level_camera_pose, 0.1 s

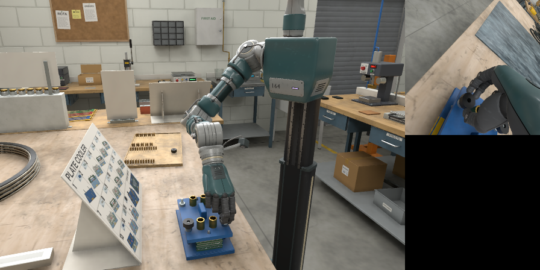R 54 455 670, -1 100 -1, 24 -1 -97, 25, tips 14 29 123, 24 71 125, 6 68 124, -10 40 62, -21 40 56. Base. Camera 545, 0 32 95, 100 0 0
R513614418499600499524499403025t500500500i500500500m500500500r500500500l500500500 B500500500

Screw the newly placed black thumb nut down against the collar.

R513613417500600499565499424026t501497501i500498500m500501501r500500501
